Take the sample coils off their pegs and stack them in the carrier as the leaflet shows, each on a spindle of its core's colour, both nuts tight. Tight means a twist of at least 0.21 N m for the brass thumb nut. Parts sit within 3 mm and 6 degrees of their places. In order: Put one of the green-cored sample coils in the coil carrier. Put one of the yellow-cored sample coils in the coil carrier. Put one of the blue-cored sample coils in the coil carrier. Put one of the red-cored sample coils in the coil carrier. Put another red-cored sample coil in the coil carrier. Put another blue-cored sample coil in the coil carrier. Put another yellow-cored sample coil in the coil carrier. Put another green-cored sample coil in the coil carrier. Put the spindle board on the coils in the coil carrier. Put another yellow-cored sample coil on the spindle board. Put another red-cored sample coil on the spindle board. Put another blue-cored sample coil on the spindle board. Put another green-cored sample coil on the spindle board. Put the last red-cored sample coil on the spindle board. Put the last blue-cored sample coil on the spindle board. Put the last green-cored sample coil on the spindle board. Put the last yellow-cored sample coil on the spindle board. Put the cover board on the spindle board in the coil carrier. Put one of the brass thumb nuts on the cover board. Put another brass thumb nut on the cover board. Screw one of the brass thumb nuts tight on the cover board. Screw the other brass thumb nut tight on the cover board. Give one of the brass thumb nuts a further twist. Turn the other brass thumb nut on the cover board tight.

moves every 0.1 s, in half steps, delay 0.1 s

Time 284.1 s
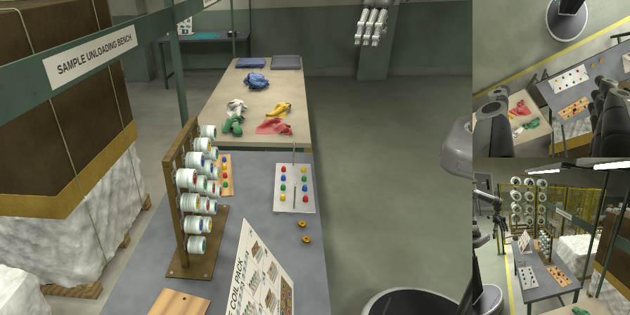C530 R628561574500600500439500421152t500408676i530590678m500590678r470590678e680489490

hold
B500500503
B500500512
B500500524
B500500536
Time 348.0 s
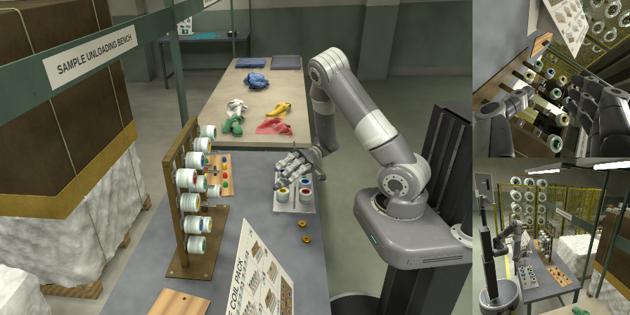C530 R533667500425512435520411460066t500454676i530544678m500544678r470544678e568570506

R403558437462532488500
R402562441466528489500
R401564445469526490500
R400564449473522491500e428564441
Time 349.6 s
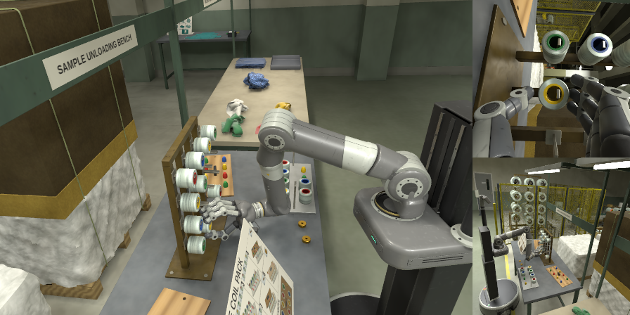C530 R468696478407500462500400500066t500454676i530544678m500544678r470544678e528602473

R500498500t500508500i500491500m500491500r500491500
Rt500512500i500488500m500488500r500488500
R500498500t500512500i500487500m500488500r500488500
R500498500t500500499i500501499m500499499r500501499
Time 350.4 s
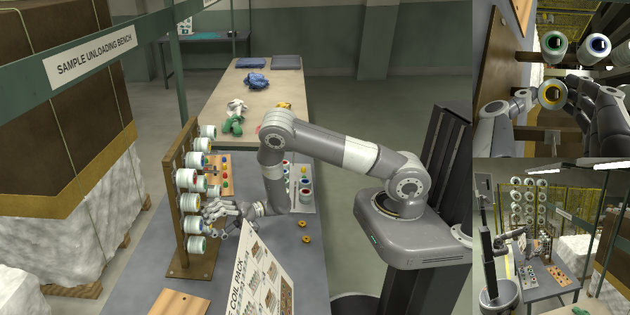C530 R469695478407500463500400500051t500465675i530533677m500539678r470533677e529602472

R533492497t500519495i500491499m500481497r500491499e504490503
R546496493t500519495i500492499m500478496r500491499
R554494495
R556490495504498501500t500518495i500495499r500493499
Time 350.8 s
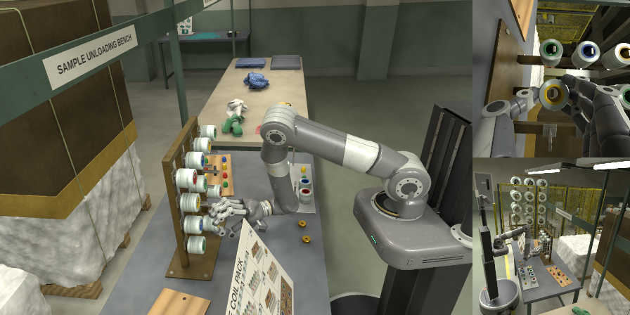C530 R475693478407500463500400500050t500467675i530528677m500540678r470529677e530599474

R544474503517496506500t500518495i500497499m500480496r500495499
R525454515533494511500t500516496m500481497
R518436530548492514500i500498500m500482497r500496499
R517422538562488519500t500515497
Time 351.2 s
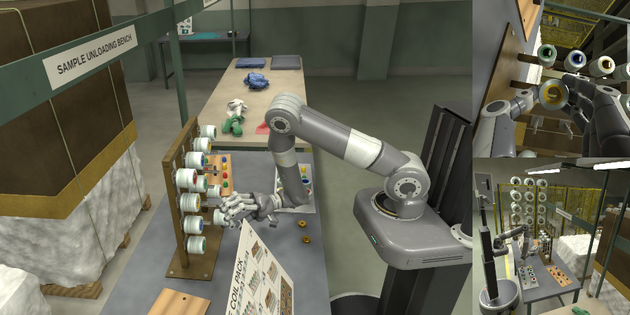C530 R485688478408502462503401487050t500466675i530527677m500539679r470528677e534592478

R519420547567488520500t500514496m500483496r500497499
R522422553569488520500i500498499
R525430558571486521500t500513496
R528436561569486520500t500513497i500499500m500484497
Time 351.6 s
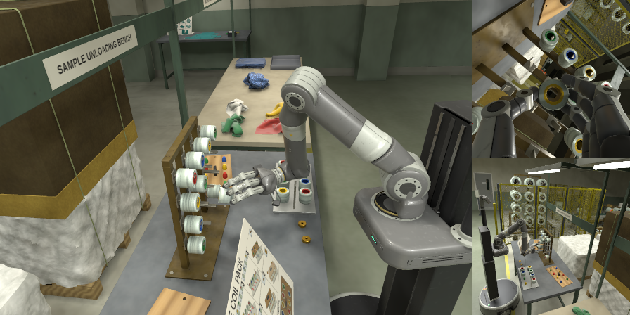C530 R490671488410510457519421442050t500466675i530527677m500539679r470528677e546574477

R530444563569484520500t500512497i500499500r500498499
R534450564570484518500
R537458567568484516500
R539464569568482516500
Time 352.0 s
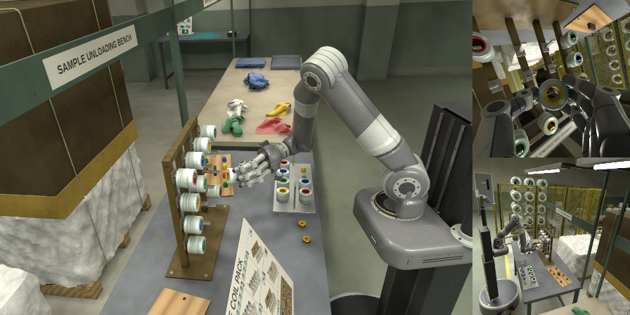C530 R498658504414524455538472412050t500466675i530528677m500539679r470528677e559562477

R543470572569482514500
R546476573569480514500
R550482574569478512500
R552490576569478510500
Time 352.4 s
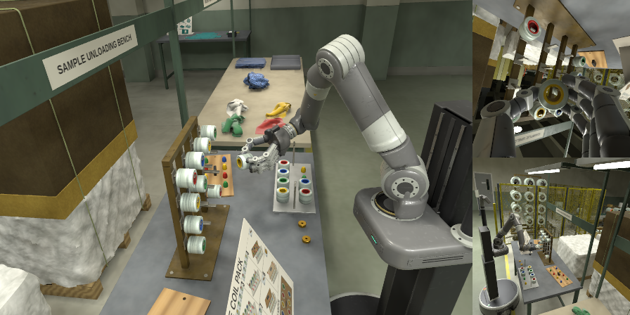C530 R508652520417538459552525418050t500466675i530528677m500539679r470528677e570555479

R554496576568476508500
R560502577568476506500
R563508580569474504500
R565514581567472501500
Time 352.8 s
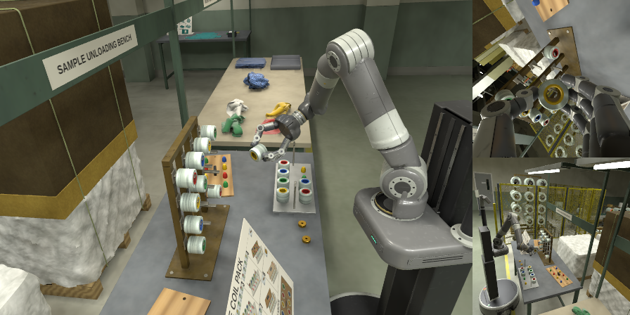C530 R521652537422554469562563453050t500466675i530528677m500539679r470528677e577552482

R567522583567470499500
R568530585568470496500
R573536584565470493500e499510526
R575544585563468490500
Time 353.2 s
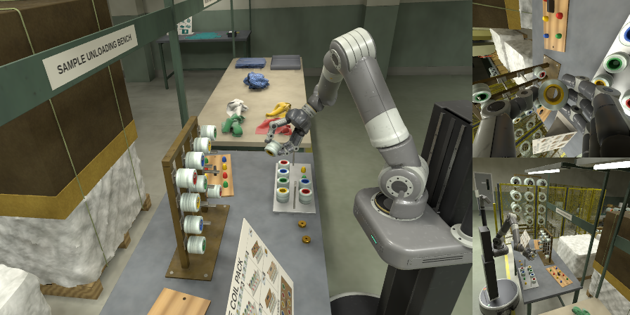C530 R535657554428566481568574499050t500466675i530528677m500539679r470528677e580552488

R575552585562468488500
R575556581560468486500
R574562576557468483500
R573568574553470480500
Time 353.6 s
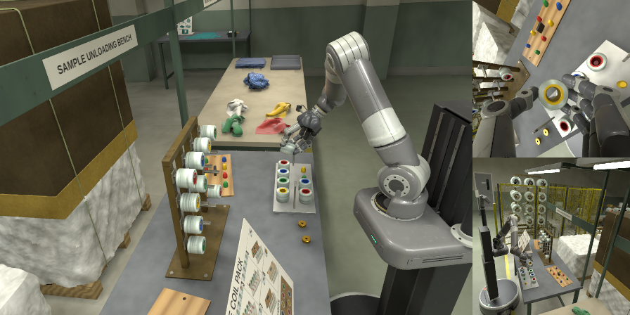C530 R552668572437577497567556549050t500466675i530528677m500539679r470528677e580556496

R569576571551470478500
R566578567550470475500
R556580554544472476500
R543578539537478477500
